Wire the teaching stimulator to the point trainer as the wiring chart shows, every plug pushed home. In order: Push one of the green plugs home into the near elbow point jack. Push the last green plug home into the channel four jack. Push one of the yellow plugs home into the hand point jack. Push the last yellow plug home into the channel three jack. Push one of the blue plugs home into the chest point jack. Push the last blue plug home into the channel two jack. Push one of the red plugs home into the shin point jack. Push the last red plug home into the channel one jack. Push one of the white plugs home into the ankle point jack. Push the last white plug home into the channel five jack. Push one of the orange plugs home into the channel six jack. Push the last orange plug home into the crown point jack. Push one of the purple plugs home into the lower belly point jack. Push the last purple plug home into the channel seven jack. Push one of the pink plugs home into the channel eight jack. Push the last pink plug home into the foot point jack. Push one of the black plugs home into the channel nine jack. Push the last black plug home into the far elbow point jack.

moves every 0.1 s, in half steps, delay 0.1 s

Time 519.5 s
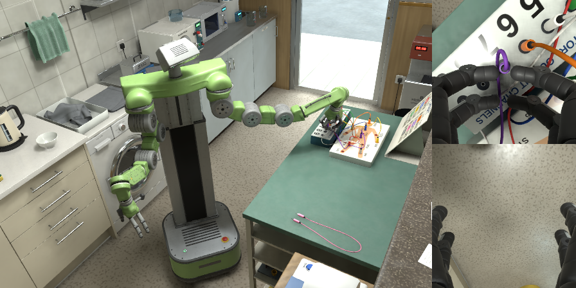C535 R379821562503600503569500428126t518426647i518574647m482574647r482426647e391781633 L638802708495597522598500522017t519516630i518484630m482485630r482515630e567762684

Li500499500
L498498500t500499500
Lt500495500i500503500m500502500r500497500
Lt500494500i500505500m500505500r500495500
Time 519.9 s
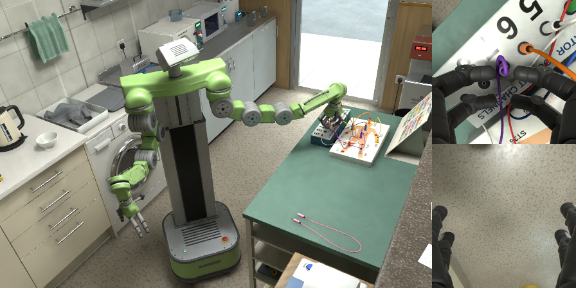C535 R379821562503600504569500428126t518426647i518574647m482574647r482426647e391781633 L638802708496598521598500522015t519515630i518484630m482485630r482515631e567762685

Lr500495500
Lt500497500i500505500m500504500
Lt500498498i500505497m500505497r500494497
Lt500500501i500502500m500501500r500499500
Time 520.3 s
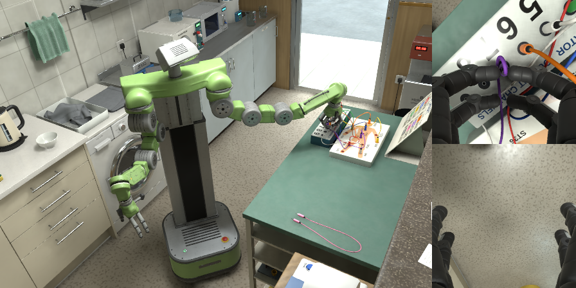C535 R379821562503600503569500428126t518426647i518574647m482574647r482426647e391781633 L638802708496598521598500522004t519510630i518490630m482490630r482510630e567762685

L498500500t500500499i500503499m500503499r500497499
L496510500t500497498i500506497m500506497r500494497
L496522500t500494496i500509495m500509495r500491495
L494532500t500496498i500507497m500506497r500494497
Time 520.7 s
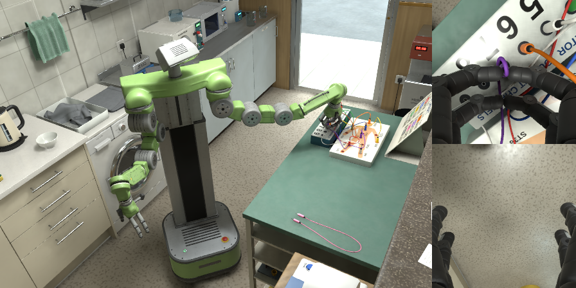C535 R379821562503600504569500428126t518426647i518574647m482574647r482426647e391781633 L638803708496598521597499522003t519510628i518491628m482494628r482506628e567763684

L494538500498500502500t500496499i500506498m500504498r500496498
L494536502t500497500i500506499m500503499
L496528502i500507499m500504499
Lt500496500i500508498m500505498r500495497
Lt500495500m500506497r500494497
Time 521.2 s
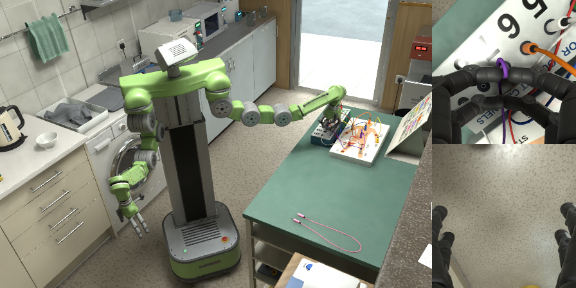C535 R379821562503600504569500428126t518426647i518574647m482574647r482426647e391781633 L637805708497598522597499522003t519510627i518490627m482494628r482506629e566764684

L496526502m500505497
L496516502t500498501i500505500m500501499r500498498
L496504502t500503503i500498502m500494501r500505501
L496492502t500507503i500493503m500490502r500510502
L496482502t500504503i500495503m500493502r500507502
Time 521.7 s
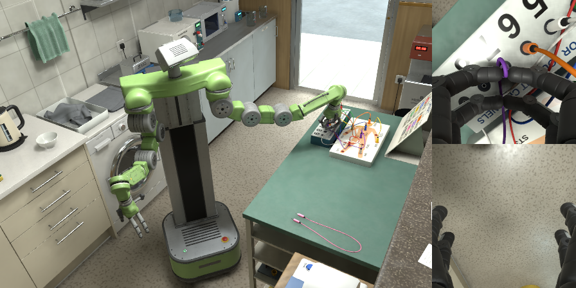C535 R379821562503600503569500428126t518426647i518574647m482574647r482426647e391781633 L637805708495598521597500522007t519512629i518489629m482490629r482510630e566764684

L496474502t500508502i500491502m500491501r500510501
L496472502t500510501i500488500m500488500r500512500
L496474500t500515500i500484500m500484500r500516500
L498476500t500514502i500485502m500484503r500516503
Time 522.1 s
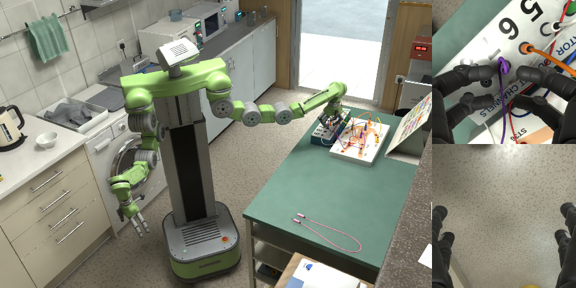C535 R379821562503600504569500428126t518426647i518574647m482574647r482426647e391781633 L637799708495598521597500522032t519524631i518476631m482476630r482523630e567761685

L498486500i500490503
L498492502t500504501i500495501m500495501r500505501
L496494502t500504505i500493507m500493507r500507507
L496488502t500510513i500492513m500493513r500508513
